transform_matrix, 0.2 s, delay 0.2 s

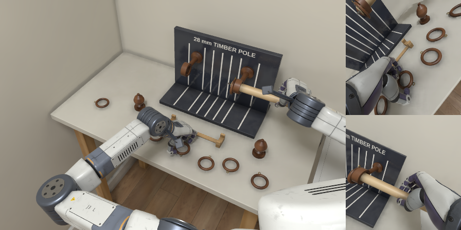R 673 101 186, 38 28 -88, 92 -9 37, 22, tips 14 28 124, 22 65 125, 4 65 125, -13 64 121, -27 64 109. L 506 372 7, 0 -1 -100, -88 47 0, 35, tips 15 -12 111, 15 -81 111, 6 -44 74, -10 -40 66, -21 -39 60. Base. Camera -138 130 866, 65 28 -71, 38 -93 -2
right matrix: -0.025 0.923 0.383 0.673 0.955 -0.091 0.282 0.101 0.296 0.373 -0.880 0.186; gripper: 0.022; thumb: 0.014 0.028 0.124; index: 0.022 0.065 0.125; middle: 0.004 0.065 0.125; ring: -0.013 0.064 0.121; little: -0.027 0.064 0.109
left matrix: -0.470 -0.883 -0.001 0.506 -0.883 0.470 -0.006 0.372 0.006 -0.001 -1.000 0.007; gripper: 0.035; thumb: 0.015 -0.012 0.111; index: 0.015 -0.081 0.111; middle: 0.006 -0.044 0.074; ring: -0.010 -0.040 0.066; little: -0.021 -0.039 0.060
base: 0.000 0.000 0.000

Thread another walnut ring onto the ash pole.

right matrix: -0.025 0.923 0.383 0.672 0.955 -0.091 0.282 0.101 0.295 0.373 -0.880 0.186; gripper: 0.007; thumb: 0.015 0.057 0.113; index: 0.021 0.050 0.120; middle: 0.005 0.057 0.122; ring: -0.012 0.059 0.120; little: -0.027 0.063 0.109
left matrix: -0.470 -0.883 -0.001 0.506 -0.883 0.470 -0.005 0.372 0.005 -0.001 -1.000 0.000; gripper: 0.016; thumb: 0.015 -0.017 0.110; index: 0.016 -0.076 0.108; middle: 0.006 -0.043 0.073; ring: -0.010 -0.040 0.065; little: -0.021 -0.039 0.059
